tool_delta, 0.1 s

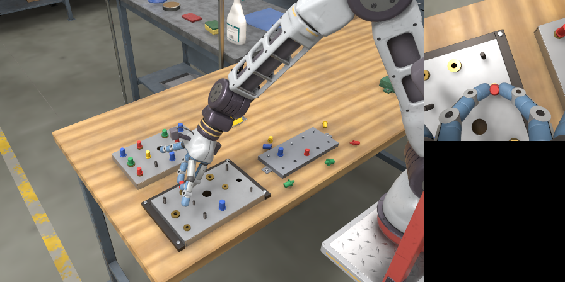R -100 684 707, -53 83 -21, -35 1 94, 126, tips 18 -99 131, 18 105 127, -18 12 147, -18 -12 147. Camera 757, -1 62 78, 100 2 0

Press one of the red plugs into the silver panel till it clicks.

R500500502500501500500t500500500i500501499m500488495r500512495
